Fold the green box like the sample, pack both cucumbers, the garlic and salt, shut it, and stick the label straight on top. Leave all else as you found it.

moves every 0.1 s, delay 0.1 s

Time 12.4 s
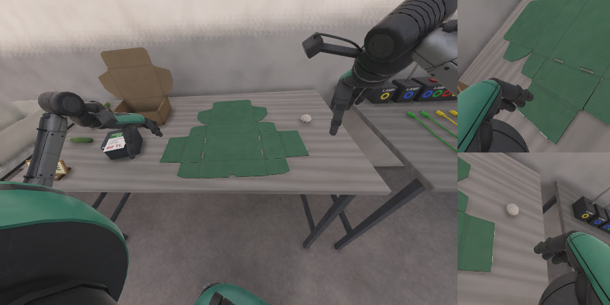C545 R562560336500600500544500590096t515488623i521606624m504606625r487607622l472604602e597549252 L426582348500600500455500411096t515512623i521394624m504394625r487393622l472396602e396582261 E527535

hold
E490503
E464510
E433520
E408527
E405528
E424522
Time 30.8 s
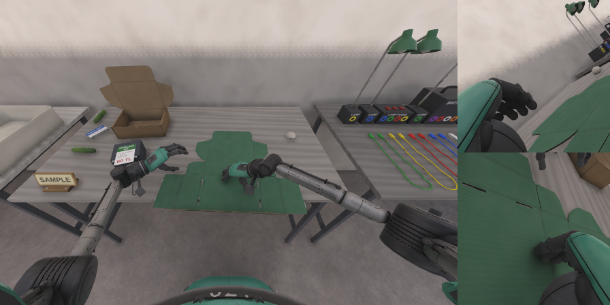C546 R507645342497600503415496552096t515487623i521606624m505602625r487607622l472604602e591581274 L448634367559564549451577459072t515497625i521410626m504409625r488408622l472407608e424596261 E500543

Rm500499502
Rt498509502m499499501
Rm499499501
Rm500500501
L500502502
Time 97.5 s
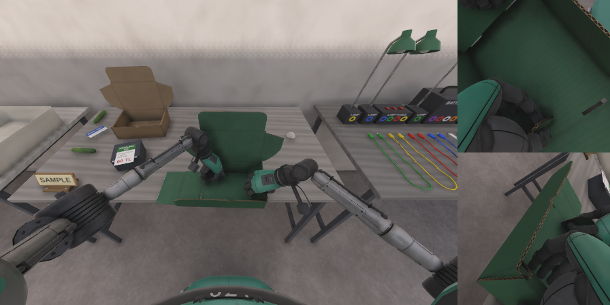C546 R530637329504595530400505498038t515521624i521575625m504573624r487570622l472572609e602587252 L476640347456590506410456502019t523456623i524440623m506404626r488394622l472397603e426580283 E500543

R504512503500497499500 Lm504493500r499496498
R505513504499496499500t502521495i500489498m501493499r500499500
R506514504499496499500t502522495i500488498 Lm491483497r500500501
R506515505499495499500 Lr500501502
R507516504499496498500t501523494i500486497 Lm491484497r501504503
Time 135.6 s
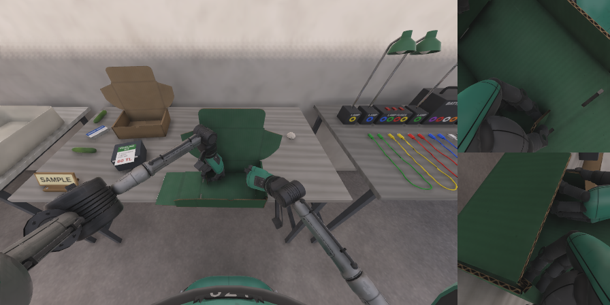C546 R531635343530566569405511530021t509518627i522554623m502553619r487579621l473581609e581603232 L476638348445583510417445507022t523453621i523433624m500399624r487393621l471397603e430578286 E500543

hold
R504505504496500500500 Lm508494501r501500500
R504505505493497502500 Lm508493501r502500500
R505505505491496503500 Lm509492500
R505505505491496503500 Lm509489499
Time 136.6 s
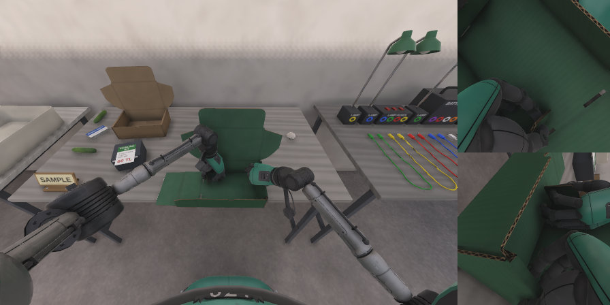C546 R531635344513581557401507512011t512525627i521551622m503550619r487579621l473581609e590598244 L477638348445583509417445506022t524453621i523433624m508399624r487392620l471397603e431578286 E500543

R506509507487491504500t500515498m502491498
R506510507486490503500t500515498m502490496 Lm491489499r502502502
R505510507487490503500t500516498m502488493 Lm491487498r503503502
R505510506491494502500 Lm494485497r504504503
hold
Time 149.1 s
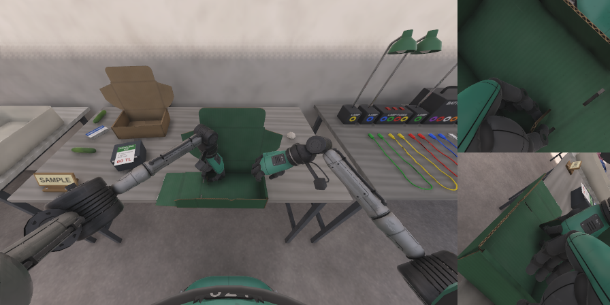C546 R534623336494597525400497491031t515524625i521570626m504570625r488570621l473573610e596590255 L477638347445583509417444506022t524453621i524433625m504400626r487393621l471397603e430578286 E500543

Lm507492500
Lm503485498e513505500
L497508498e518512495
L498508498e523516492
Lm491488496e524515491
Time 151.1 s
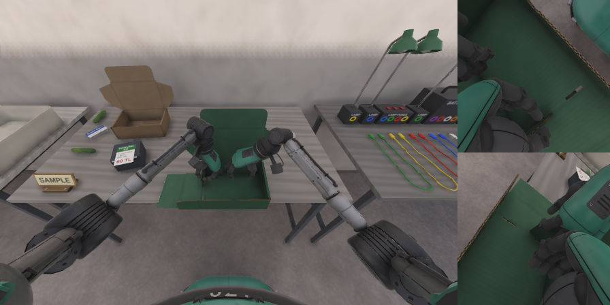C546 R510629338499600500400499508052t515513625i521580626m504580625r488581621l473583610e577592269 L473624338446584506416446501033t524458622i523427625m500393623r487392621l471397603e426585277 E500543

R500548499 L489493472502487485500t493535504i499483501
R501539500 L489494472502487485500t494529502i498488501m503501502
R501528499 L490494472502487485500t496517500m502501501
R500519500 L490494472503487485500t497508499
R501512499 L489495472503487485500m501501500
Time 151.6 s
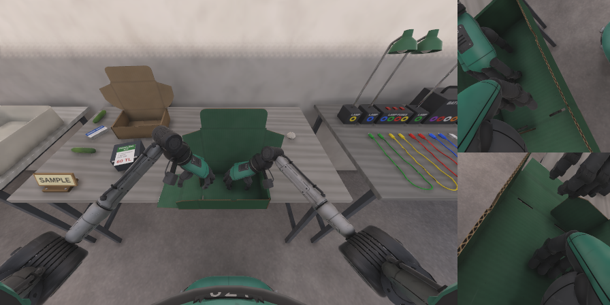C546 R509645339499600500400499508053t516512624i521580625m504579625r488581621l473583610e574594267 L468621323469595501407470479079t516495625i521410626m503393625r487393621l471396602e413592258 E500543

Rm500501500 L489496473502487485500
Rt499502500 L489497475502487485500
Rt499503500 L489498476502488485500
Ri500502500m500502500 L489499476502488485500e489500445
Rt499504500 L490501476502487485500m500502500e495499442
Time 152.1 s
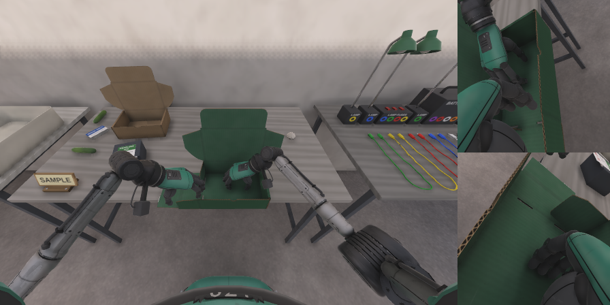C546 R509645339499600500400499508053t515511624i521579625m504580625r488581621l473583610e574594267 L464619310496600502410497457080t515497625i521410626m504393625r488393621l471396602e403593233 E500543

R502512499 L490503477502487485500m500503500e501497440
Ri500502501m500501501 L490505479503487485500m500504500e506495440
Rt499504500 L489508481503488485500m500505501r500501500e512493442
L489511482502488485500m500505501r500503500
Rt499505500i500503500 L489514485502488485500m500505500r500504500l501501501
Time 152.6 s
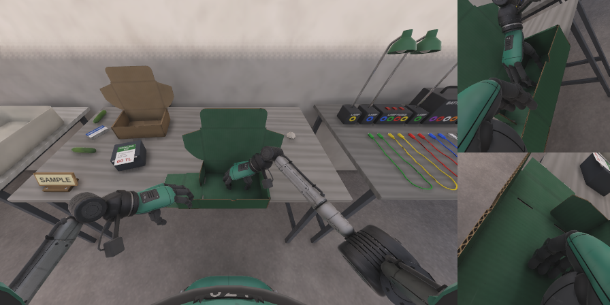C546 R509645339499600500400499508053t515512624i521579625m504580625r488581621l473583610e574594267 L460621299521597509424523439077t515497625i521410626m504400626r488394621l471396602e407590203 E500543

L490519488502487485500m500504500r500504500l501502501
Rt498506500 L490526492503487486500m500504500r500504500l501503502
L490532497503487486500m500504500r500504500l500502501
L490538501502487485500m500505500r500504500l500502501e530506487
L490541505502488485500m500504500r500504500l500503502e532512497
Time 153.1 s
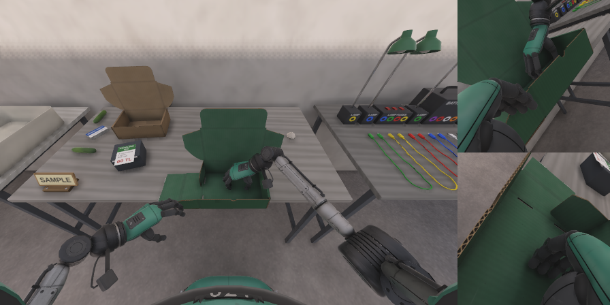C546 R509645339499600500400499508053t515512624i521580625m504581625r488581621l473583610e574594268 L455634296542588521448543426074t515497625i521410626m504407626r488401621l472400605e420589188 E500543

Rt498507501 L492540511503489486500r500504500l500503502e529516507
Ri500503501 L494534515502490488500r500504500l500504502e518515513
L496521512501494493500r500504501l500503502e507509510
Rt498507500 Lr500504501l500503501e500503504
L500501503r500503500l500503501
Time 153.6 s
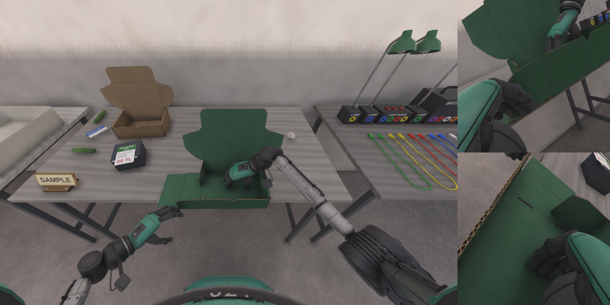C546 R510645339500600500400500508053t515513625i521580626m504581625r488581621l473583610e574594268 L452647300553579531467553422073t515497625i521410626m504409626r488407622l472406607e428594192 E500543

Rt498507499
Rm501500500 Ll500502501
Ri501502500
Ll500499500
L499500501l500499500
Rt497507499i500502500
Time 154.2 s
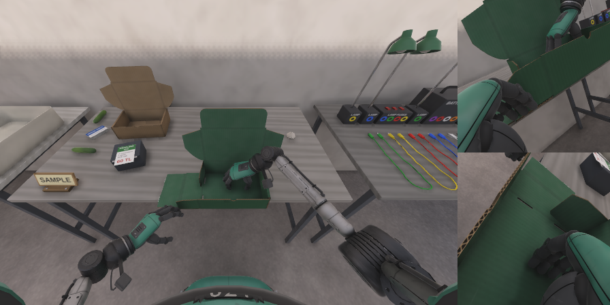C546 R510645339499600500400499508053t516513625i521581626m505581625r488581621l473583610e574594267 L453647300553579531466553422073t515497625i521410626m504409626r488409621l472407608e428594192 E500543

Rm499500500
Rt497508499
hold
Ri500501500
Rm500499501 L501499510499500501500t500507500i500493500m500494500r500493500l500495498
L503498525498500502500t500508500i500492500m500493500r500492500l500494497
L506496537498501504500
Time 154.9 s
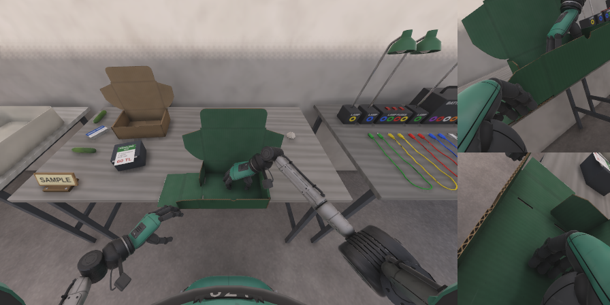C546 R510645339499600500400499508054t515512624i521581625m504581625r488581621l473583610e574594268 L453647302552580530466552422080t515501625i521406626m504406626r488405622l472405607e426595195 E500543

L507496541497502506500
Rt497509500 L511495539496503507500m500497500
L518494536495504509500m499497499
Rt497510500 L527493529495504510500m500499499
Ri501501500 L535493519496503510500i500497499
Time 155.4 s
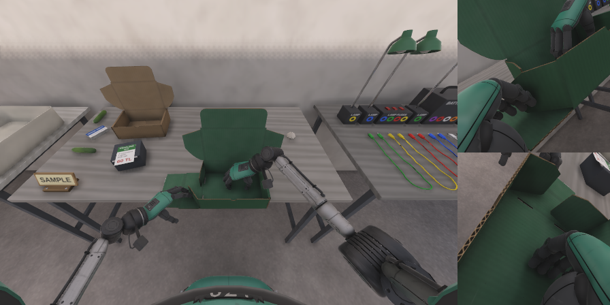C546 R510645339499600501400499508053t515512624i521581625m504580625r488581621l473583610e574594267 L460644321542588521455541421088t515505625i521404626m504401625r488401621l473405607e420600212 E500543

L538494506496503509500i500497499
L538493495496503510500
L533494486496503510500i500498499
Rt497511499i500500501 L527495479497503509500
Rm499499501 L518497480497503507500
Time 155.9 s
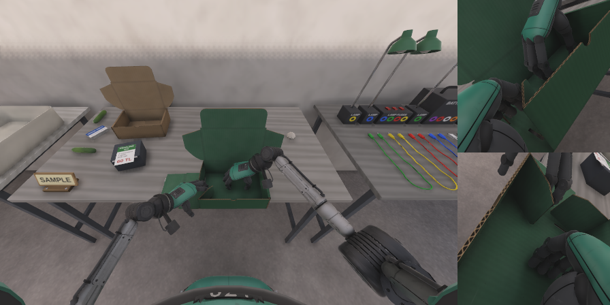C546 R509645339500600501400500508053t515512625i522581625m504581625r488581621l473583610e574594267 L476641319529595514446528421089t515505625i521401625m504401625r488401621l473405607e425602214 E500543

L508498489
L494502505500500499500
Rt499507499 L478506523502498493500e491500510
Rt500505500 L462508527504496489500i501501501e483497510
Rt501503500 L450509518505495487500e477492500
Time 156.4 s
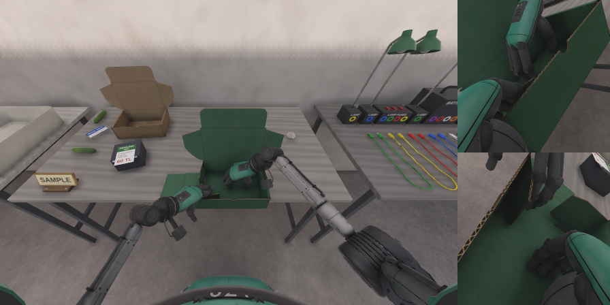C546 R509645339498600501400498508046t513519624i521580626m504580626r488581621l473583610e574594267 L474642319530594514446529421090t515505625i521400625m504401625r488401621l473405607e423602215 E500543

Rt501501500 L448506503501494487500i500501501e478489489
Rt502500501i500501500m500501500 L454500490495492487500
Rt502499501 L463494483490491487500
Rt502498501 L468493480488490488500i500501500
Rt503497501i499501500 L470492480487490489500
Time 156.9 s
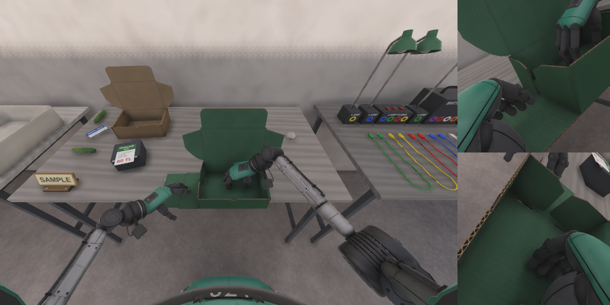C546 R509645339499600501400499508046t513519624i522580626m504579625r488581621l473583610e574594267 L452641316549586515465535413089t515505625i521401626m504401625r488401621l473405607e415596207 E500543

Rt503496501 L470492480486491489500
Rt503495501i499501500m500502500 L471492479486491488500
Rt504494501 L471493479486491488500
Rt504493501i499502500 L474496480487491488500
L478501483488491487500
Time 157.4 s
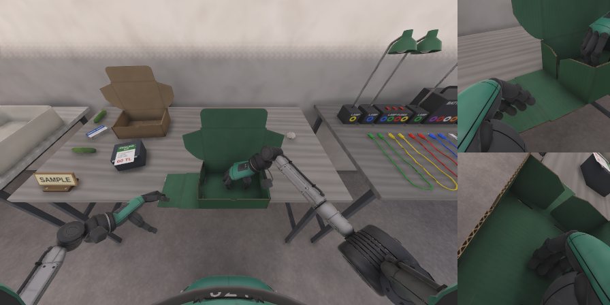C546 R509645339499600501400499508047t513518624i521580625m504581625r488581621l473583610e574594268 L438636305564577505486519403089t515505625i521402626m504401625r488401621l473405607e412590198 E500543

Rt505492501 L485509486490490486500
Rt505491500i499502499 L491516489492490485500
L496522490494490485500
Rt505490501 L499525492495490484500
Rt505490501i500501500 L501530497496491486500
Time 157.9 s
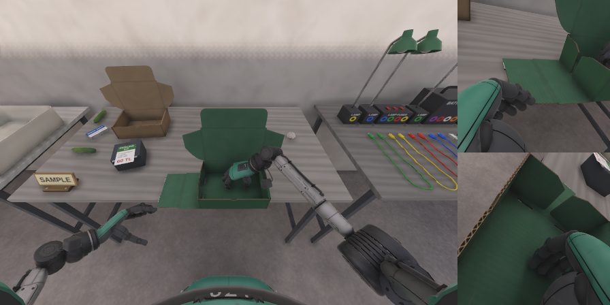C546 R509645339499600501400499508049t514516624i520581624m504580625r488581621l473583610e574594267 L432644297582557509508505400089t515505625i521402626m504401625r488401621l473405607e418592194 E500543

Rt505490501i500500501 L504537507497493489500
Rt506489501i501499501 L505533511498495494500
Rt506488501 L503519508
hold
hold
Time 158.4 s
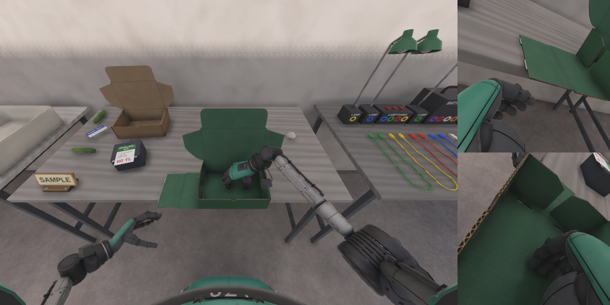C546 R509645339499600501400499508054t517512624i521581625m504581625r488581621l473583610e574594267 L433655300587548514516501401089t515505625i521402626m504401625r488401621l473405607e423597200 E500543

Rt500497500i500499500
Rt498509500i500495500m500498500 L501500501499500500500
Rt498521498i500490499m500495499
Rt500531495i500485498m500492499 L501500505t500506499i500495499m500494500r500494500l499494497
Rt500528495 L500499512t500507499i500493499m500493501l499491495
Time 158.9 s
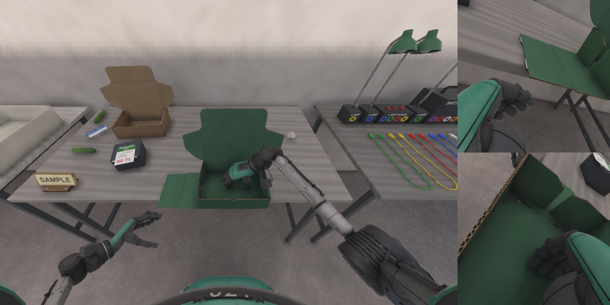C546 R510645339500600500400500508046t517515624i521575625m504576624r488581621l473583610e574594268 L434655300587548514516500401092t515507624i521401625m504400625r488399621l473404606e423597201 E500543

Rt500519497i500494500m500499500 L500499518i500494499r500494500
Rt499504500i500503501m500502501 L500499520r500497500
Rt499490502i500508502m500506501 L500490515501501501500m500499500
Rt498487503i500510503m500507502 L499474508502503503500
Rt498485503i500511503 L500461503504504505500
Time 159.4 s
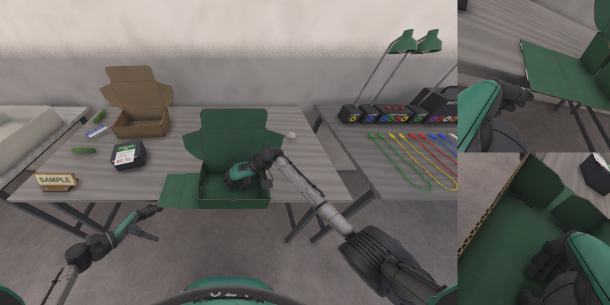C546 R509645339498600500400498508021t517533621i521566623m504573623r488581621l473583610e574594267 L434652307586548513515501401096t515512623i521395624m504394626r488393621l473399604e420598204 E500543

Rt498485503i500512502m500506502 L504456502505506507500
Rt499486503 L510458502506507508500i500499500
Rt499487502i501511501 L515459503507508508500
L521462504508509508500
Rt499489502 L526464504509509508500
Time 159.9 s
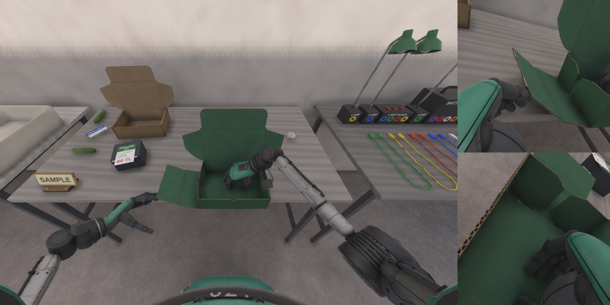C546 R509645339499600500400499508035t516525623i521574624m504577624r488581621l473583610e574594267 L438631308581558509503512401096t515512623i520395624m504394626r488393621l473399604e415593199 E500543

L532469504510509507500
Ri500504501 L537474504510509507500i501498499
L540480505509509507500e496500505
L542486505509509507500i502498499
Rt501494501 L540493504511507507500i502496499
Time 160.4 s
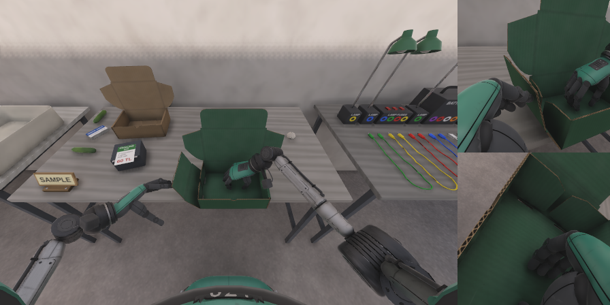C546 R509645339499600501400499508043t514520624i521577625m504578625r488581621l473583610e574594267 L455618309573568507485527405096t515512623i520397625m504394626r488393621l473399604e413593201 E500543

L535499504513505507500
L529504504515502508500i501495498
L523507504517499509500
L520511504518497508500
L519513504518496508500
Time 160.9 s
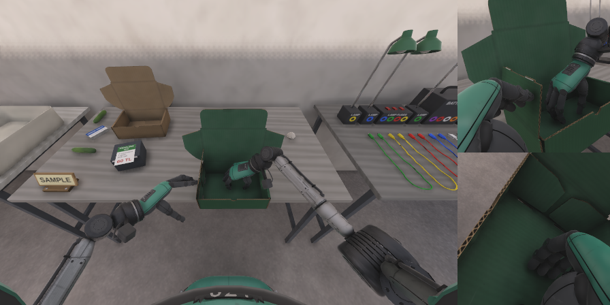C546 R509645339499600501400499508045t514518624i521577625m504579625r488581621l473583610e574594267 L470619311563574522475547415096t515512623i522395624m504394626r488393621l473398604e421595198 E500543

L520517506517496508500
L521521511517495509500
L517520512513496507500i500496499
L509512508506498504500
hold
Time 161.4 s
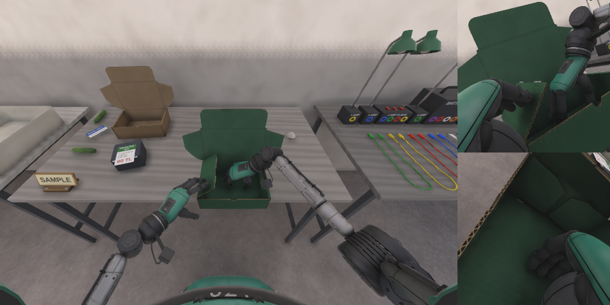C546 R509645339499600501400499508046t514517624i521578625m504579625r488581621l473583610e574594267 L478627316551572547474566429096t515512623i522391623m504394626r488393621l473398604e429597197 E500543

hold
Li499501501
Li499502501
Li500503501
L501502503500501502500t500489502i500508503m500506500r500506500l500506503
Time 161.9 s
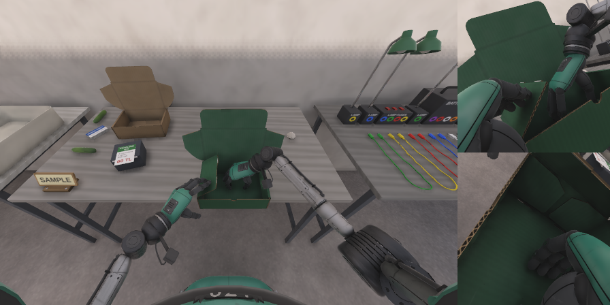C546 R509645339499600501400499508046t514517624i521578625m504579625r488581621l473583610e574594268 L478627316551572547474565429096t515512623i521391623m504393626r488393621l472398604e429597197 E500543

L502503504500502503500t500484502i500514503m500512500r500512500l500510505
L503504505499503503500t500485501i500518502m500511500r500512500l500511505
L503504506499503503500t500489500i500513501m500511500r500512500l500511502
L503504506499504504500t500490500i500512500m500512500r500512500l500510501
L503504505499504504500t500495500i500513501m500512500r500512500l500504500
